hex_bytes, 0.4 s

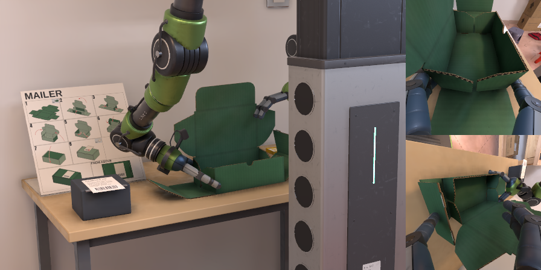R 190 345 1790, -59 75 -29, -67 -66 -33, 114, tips 0 -70 144, 12 61 147, -12 61 147. L -8 460 1698, 76 55 36, 39 5 -92, 126, tips 0 76 143, 12 -76 145, -12 -70 144. Base. Camera 492, -1 20 98, 100 3 0

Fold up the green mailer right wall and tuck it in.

8059F1A1C7248057F935D80086E81A8008008008008008008027FF8038008008002018008008008008408188007F07FF800800800
